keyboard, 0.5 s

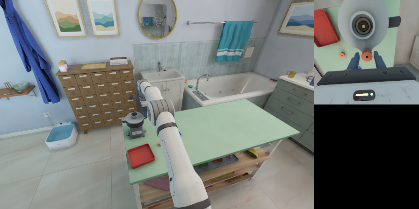R -89 597 783, 0 100 -1, -25 1 97, 42. Camera 1598, 0 55 83, 100 0 0

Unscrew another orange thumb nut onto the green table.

> e60
